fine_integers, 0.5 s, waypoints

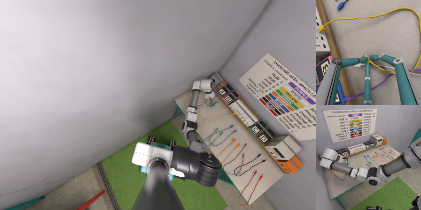R 570 -375 35, -12 -49 -86, 21 84 -50, 7, tips 0 -7 198, 10 4 200, -11 4 199. Base. Camera 32 8 1141, 35 9 -93, 24 -97 0
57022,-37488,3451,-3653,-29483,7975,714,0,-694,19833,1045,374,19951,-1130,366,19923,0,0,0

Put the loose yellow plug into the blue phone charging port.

57898,-37859,7215,-1592,-29998,8449,0,0,-726,19807,508,282,19767,-560,301,19709,23,0,2
